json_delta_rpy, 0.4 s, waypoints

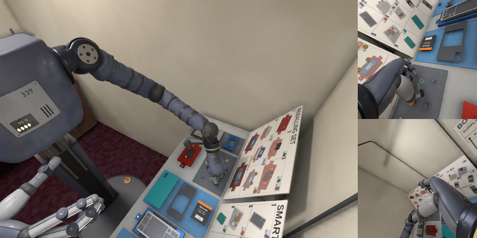R 431 -47 470, 3 100 0, 100 -3 -9, 96, tips 15 -12 123, 21 106 124, 4 106 125, -13 107 122, -28 104 102. L 558 311 18, 0 0 -100, -74 67 -1, 12, tips 18 -28 106, 17 -66 108, 6 -44 74, -10 -40 66, -21 -39 60. Camera 669 -42 739, -43 57 -70, 82 56 -5

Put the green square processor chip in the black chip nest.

{"right": {"position": {"x": 0.1, "y": 0.1, "z": -0.1}}, "left": {"position": {"x": -0.9, "y": -0.2, "z": -22.7}, "grip": 0.13, "thumb": {"thumb_x": -0.1, "thumb_y": 0.7, "thumb_z": 0.6}, "index": {"index_x": 0.0, "index_y": 0.2, "index_z": -0.1}, "middle": {"middle_x": 0.0, "middle_y": -0.1, "middle_z": -0.2}, "ring": {"ring_x": -0.1, "ring_y": 0.1, "ring_z": -0.7}, "little": {"little_x": 0.2, "little_y": 0.0, "little_z": -0.2}}}
